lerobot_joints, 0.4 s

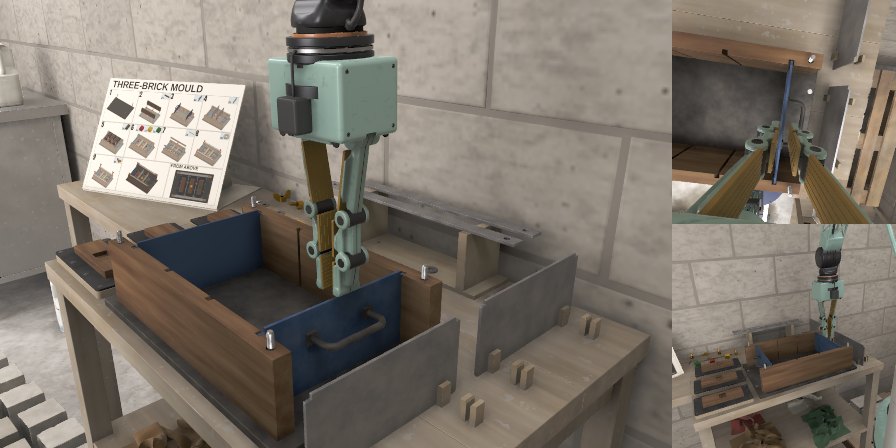R joints 16 29 123 -2 28 -9, 618 -179 154, 0 -2 -100, -10 -99 2, 16. Torso joints 159. Base. Camera 163 -610 448, 68 65 -35, 69 -73 -2
{"j1.pos": 16.3, "j2.pos": 28.7, "j3.pos": 123.2, "j4.pos": -2.3, "j5.pos": 27.8, "j6.pos": -8.7, "grip.pos": 9, "t1.pos": 158.7, "forward.pos": 0.0, "left.pos": 0.0, "turn_left.pos": 0.0}

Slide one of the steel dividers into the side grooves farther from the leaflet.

{"j1.pos": 23.7, "j2.pos": 27.1, "j3.pos": 121.6, "j4.pos": -0.6, "j5.pos": 31.3, "j6.pos": -17.6, "grip.pos": 10, "t1.pos": 158.5, "forward.pos": -0.1, "left.pos": 0.1, "turn_left.pos": 0.0}
